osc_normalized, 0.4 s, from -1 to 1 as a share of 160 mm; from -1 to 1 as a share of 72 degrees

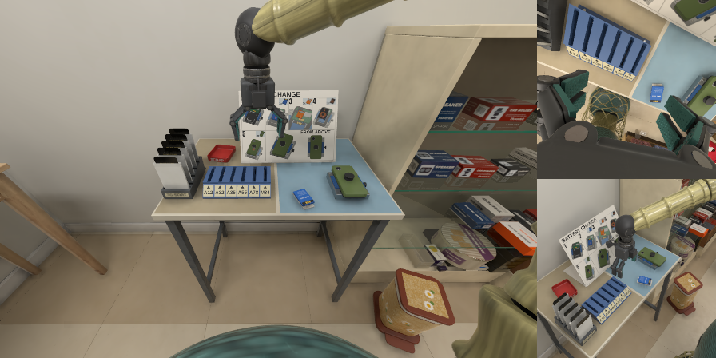R 634 -45 226, 0 0 -100, 0 -100 0, 112. Base. Camera 135 -11 468, 77 -10 -63, -12 -99 0

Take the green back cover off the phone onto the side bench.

[0.027, -0.103, -0.014, 0.000, 0.000, -0.007, -1.00, -0.002, 0.000, 0.000]
